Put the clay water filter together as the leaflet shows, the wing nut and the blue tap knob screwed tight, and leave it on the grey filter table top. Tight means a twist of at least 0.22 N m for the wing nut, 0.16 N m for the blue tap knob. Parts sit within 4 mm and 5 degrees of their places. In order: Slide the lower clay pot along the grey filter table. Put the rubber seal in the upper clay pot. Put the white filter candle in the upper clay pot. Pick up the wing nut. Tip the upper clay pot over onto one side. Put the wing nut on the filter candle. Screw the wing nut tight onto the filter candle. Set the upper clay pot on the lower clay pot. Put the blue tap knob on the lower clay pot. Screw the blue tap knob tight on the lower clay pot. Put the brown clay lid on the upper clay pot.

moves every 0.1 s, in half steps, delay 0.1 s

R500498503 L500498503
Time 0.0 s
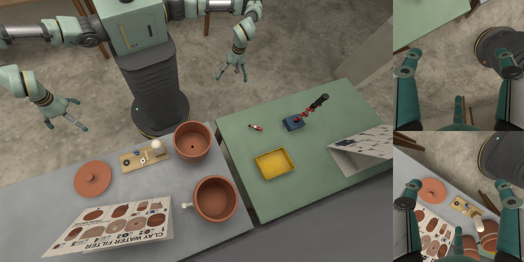C568 R373678331500600500589500545142t500418647i571541647m429541647e316612373 L551690409500600500411500455142t500582647i571459647m429459647e570645475

B501500497
B504502488
B508503475
R500498500 B512505463
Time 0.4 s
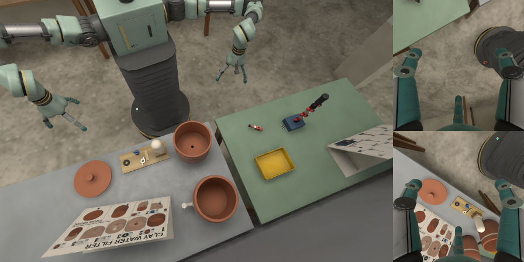C568 R371678332500600500590500543142t500418647i571541647m429541647e316612374 L551689406500600500410500457142t500582647i571459647m429459647e570645473

B515506452
B518507441
B521508432
B524508425
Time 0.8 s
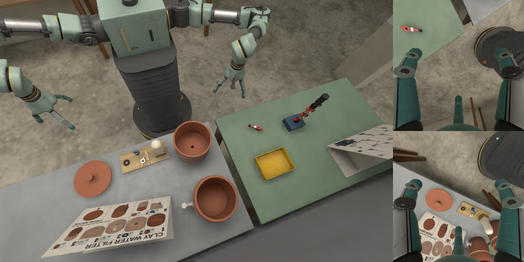C568 R358678336500600500595500530142t500418647i571541647m429541647e310612384 L547690383500600500405500470142t500582647i571459647m429459647e576645450

B526509421
B526509418
B526509417
B526509418
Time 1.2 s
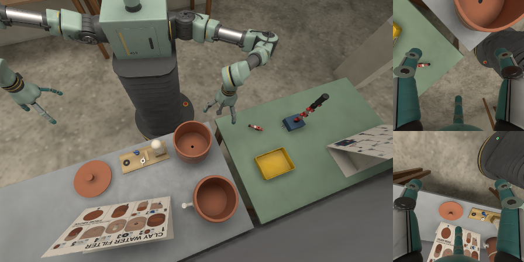C568 R340678346500600500600500508142t500418647i571541647m429541647e304612404 L535690350500600500400500492142t500582647i571459647m429459647e577645410

B525509422
B523508427
B521507435
B518507444
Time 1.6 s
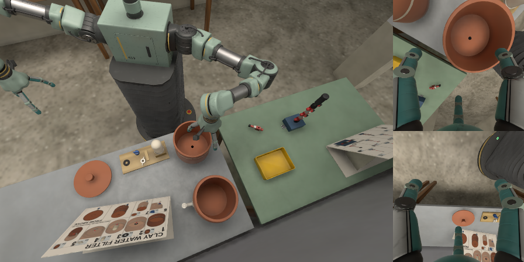C568 R325678360500600500599500486142t500418647i571541647m429541647e302612425 L516690322500600500401500514142t500582647i571459647m429459647e570645370

B514506454
B510504466
L501496504 B506502479
B503501491
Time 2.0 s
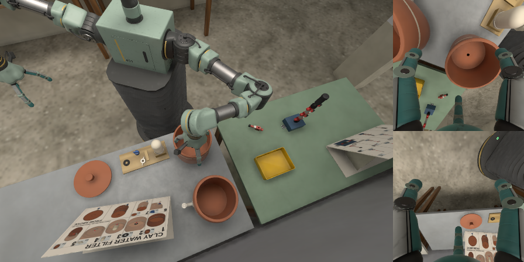C568 R319678369500600500597500474142t500418647i571541647m429541647e304612437 L503690308500600500403500526142t500582647i571459647m429459647e562645346

hold
hold
hold
L502496499500496500500t500499500i499501500m501500500
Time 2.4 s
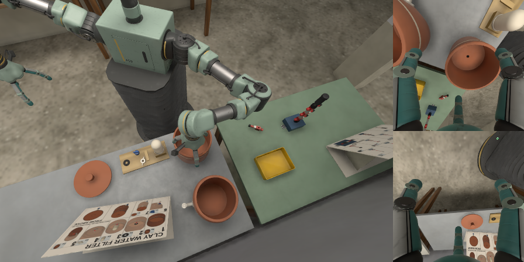C568 R318678370500600500596500473142t500418647i571541647m429541647e304612439 L502690307500600500404500527142t500582647i571459647m429459647e560645344

L507486492500480500500t500491500i492505500m508505500
L512472480497456500500t500488500i490506500m510506500
L525466460497428500500t500489500i490505500m510506500
L534468443497408500500t500492500i497502500m503502500
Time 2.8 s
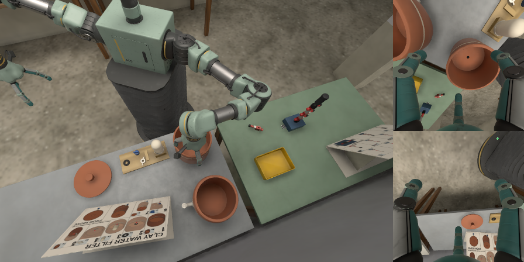C568 R318678369500600500596500473142t500418647i571541647m429541647e304612438 L503687305500600500401500512128t500572647i563464647m437464647e560644344

L543478425497396500500i496502500m504502500
L547486417496394501500t500502501i495503501m505503501
L549494413496392501500t500490502i477513501m523513501
L551498412496392501500t500499500i499501500m501501500
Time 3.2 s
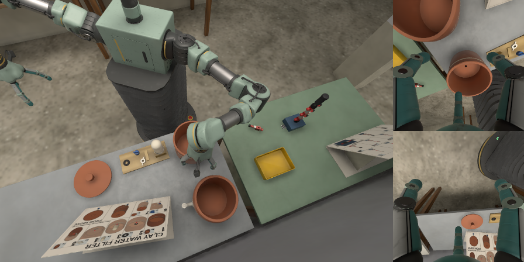C568 R318678369500600500596500473142t500418647i571541647m429541647e304612438 L510684292500600498411500455117t500568648i557467647m443467647e558643342

L552504411496392501500t500489500i488507500m512507500
L551506409494392502500t500504498i510494498m490494498
L549512411494392502500
L548518412495392504500
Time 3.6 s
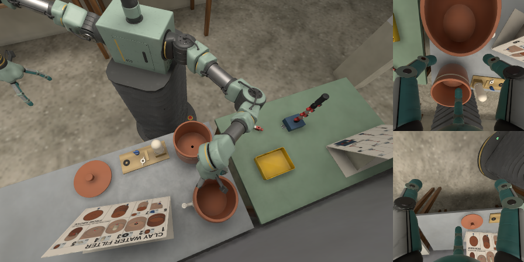C568 R318678369500600500596500473142t500418647i571541647m429541647e304612438 L518685277501600497455498410102t500562647i550471648m450471648e554644337

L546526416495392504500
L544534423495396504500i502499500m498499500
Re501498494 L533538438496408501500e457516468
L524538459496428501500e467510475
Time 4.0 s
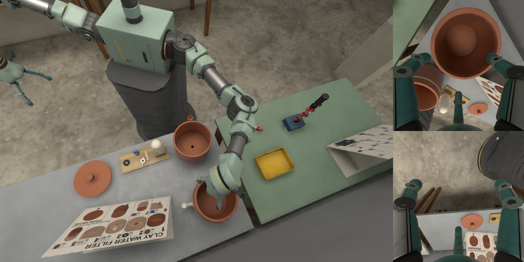C568 R318678369500600500596500473142t500418647i571541647m429541647e304612438 L526690262500600496516496401116t500566647i557467646m443467646e547647331

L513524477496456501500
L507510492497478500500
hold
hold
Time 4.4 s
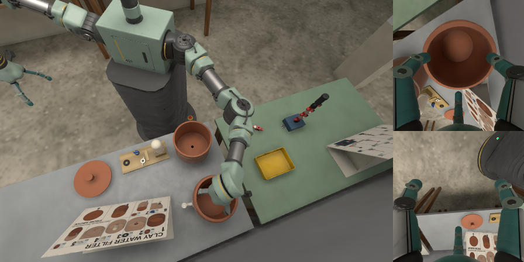C568 R318678369500600500596500473142t500418647i571541647m429541647e304612439 L528694258501600495542495409116t500566647i557467647m443467647e544648329

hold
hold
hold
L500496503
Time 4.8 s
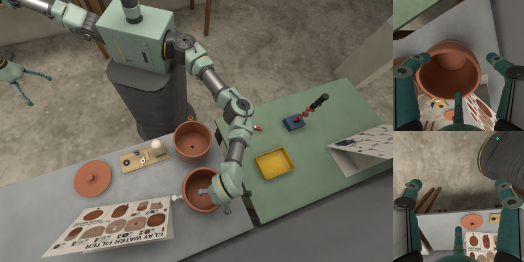C568 R318678369500600500596500473142t500418647i571541647m429541647e304612438 L528694258502600495542494409116t500566647i557467647m443467647e544648329

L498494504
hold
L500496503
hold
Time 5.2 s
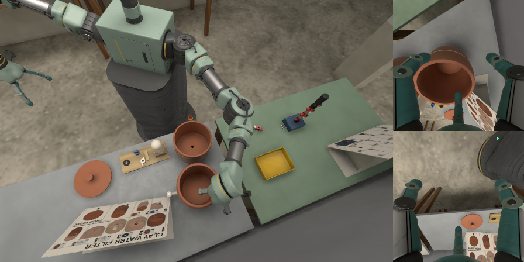C568 R318678369500600500596500473142t500418647i571541647m429541647e304612438 L528694258502600495542494409116t500566647i557467647m443467647e544648329

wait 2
L492490509500502500500
L478482517
L456478532501504502500
L436482545503506500500
L422492553504508502500
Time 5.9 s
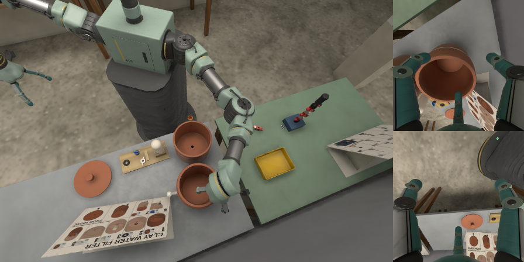C568 R318678369500600500596500473142t500418647i571541647m429541647e304612438 L525692260502600495541494409116t500566647i557467647m443467647e544647329

L420502553504508502500
L436512542504506502500
L457516529
L480512516
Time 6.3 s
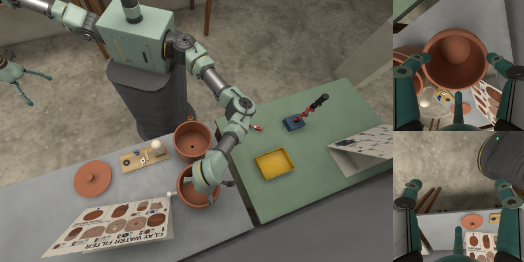C568 R318678369500600500596500473142t500418647i571541647m429541647e304612438 L512692268501600496537496407116t500566647i557467647m443467647e546649330

L491504507501502502500
L498500504
hold
hold
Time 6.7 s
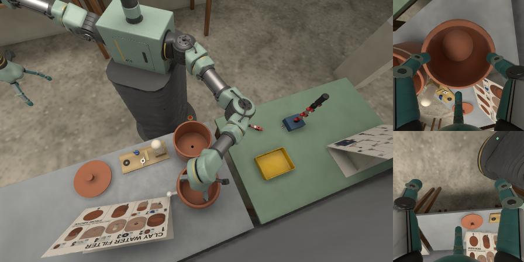C568 R318678369500600500596500473142t500418647i571541647m429541647e304612438 L509693270500600497536497407116t500566647i557467647m443467647e546650330

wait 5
L501498502
hold
hold
L503510500
L503524500
L503540500
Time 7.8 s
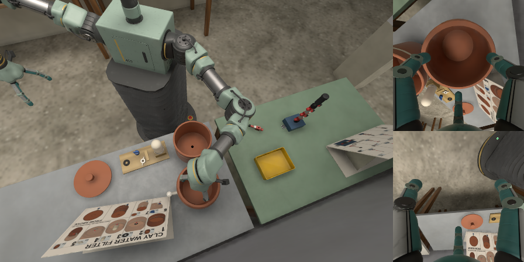C568 R318678369500600500596500473142t500418647i571541647m429541647e304612438 L510694270500600497535498407116t500566647i557467647m443467647e546650330

L503546500
L503552500
L501550502
L501546502
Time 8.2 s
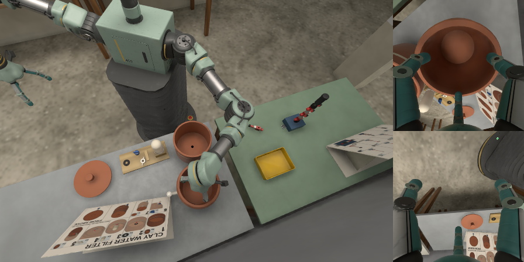C568 R318678369500600500596500473142t500418647i571541647m429541647e304612438 L510702269500600498536498407116t500566647i557467647m443467647e546654331

L501536502t500504500i503498500m497498500
L501522502t500512500i510494500m490494500
Lt500514500i513492500m487492500
L500502503i512494500
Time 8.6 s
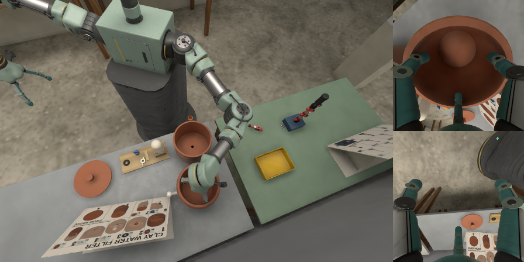C568 R318678369500600500596500473142t500418647i571541647m429541647e304612438 L510709269500600498536498407124t500570647i560465647m439465647e546658331

Lt500507499i510494498
Lt500508498i509494497m495497498
Li508494496m495497498
Lt500510497m494496498
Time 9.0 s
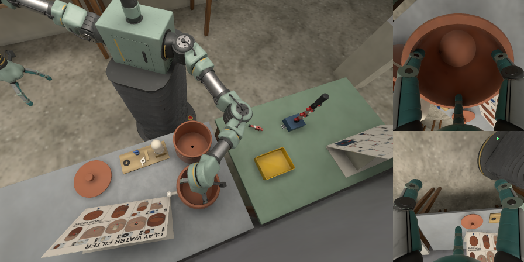C568 R318678370500600500596500473142t500418647i571541647m429541647e304612439 L510709269501600498535498407139t500576648i568462649m433462648e546658331

L506502501t500510496i508493495m493495497
L515502493500506500500t500511495m493495496
L530502484500512500500t500512495i509492494m493495496
L549502472500522500500i511492494m493494496
L564502462500528500500t500514494i512493494m492494496
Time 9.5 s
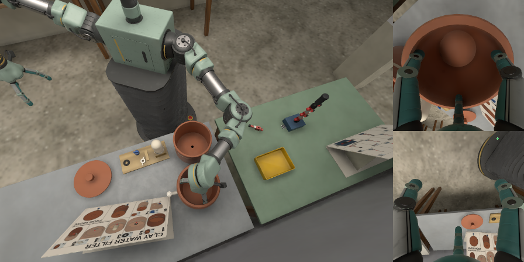C568 R318678370500600500596500473142t500418647i571541647m429541647e304612438 L510709269501600498533498406139t500575649i567460649m431461648e545658331

L572500459500534500500t500514494i513493493
L574500458500538500500t500515493i513494492m492494495
L574500458500540500500i514494492m492494495
L574500458500540500500t500516493i516493491
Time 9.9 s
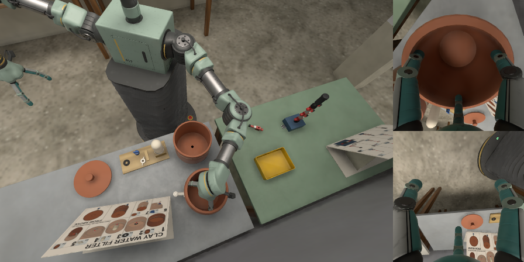C568 R318678370500600500596500473142t500418647i571541647m429541647e304612438 L520709263501600498516498401139t500575649i566460649m431460648e544656330

L574500458500538500500m490493494
L572500459500538500500i518492491m489492494
L566500464500534500500i518491490
L553500471500528500500t500506497i507497495m496497496
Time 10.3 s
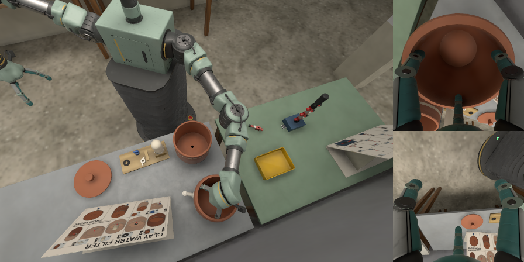C568 R318678370500600500596500473142t500418647i571541647m429541647e304612438 L531709256500600499493499400138t500575648i566461648m432461648e539653326

L535500483t500492499i495503498m506504498
L519500492499508498500t500491498i493504498m506504498
Lt500493499i494505499m508505499
Lt500489501i484511502m517510503
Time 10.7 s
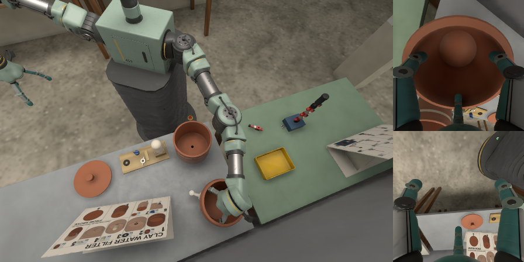C568 R318678369500600500596500473142t500418647i571541647m429541647e304612438 L537709251500600499481499402125t500569647i560464647m437463647e533651323

Lt500473500i465522498m537522499
Lt500462496i453528490m549529491
Lt500509499i512494498m490495498
hold
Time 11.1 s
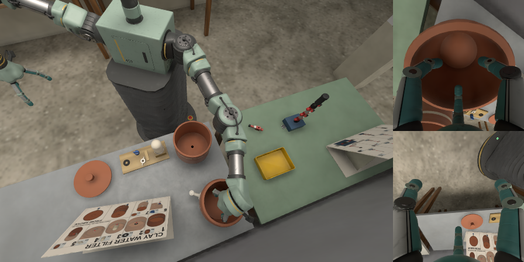C568 R318678369500600500596500474142t500418647i571541647m429541647e304612438 L538709251500600499481499402058t500543647i529483646m470483647e534651323

hold
hold
hold
Li503497499
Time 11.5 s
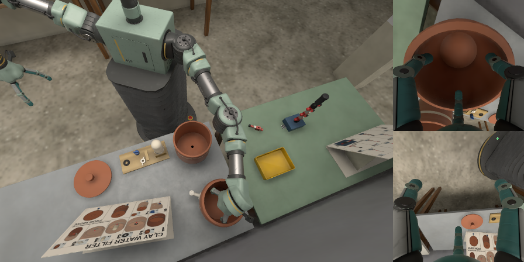C568 R318678369500600500596500473142t500418647i571541647m429541647e304612439 L537709251500600499481499402112t500565647i554469647m445468647e534651323

Li503497500m499499500
Li504497500
hold
Li504498499
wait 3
Li504498498
Li504497498
hold
hold
L504484505t500494500i496502500m505503500
L504468505t500488500i490506500m510506500
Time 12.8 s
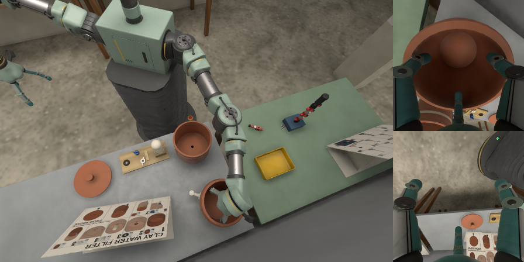C568 R318678369500600500596500473142t500418647i571541647m429541647e304612439 L537709251500600499481499402115t500566647i556467647m443467647e533651323

L502444506i490507500
L498430504t500492500i489507500m510506500
L497432505t500496500i489506500m510506500
L498446504t500497500i489506500m510506500
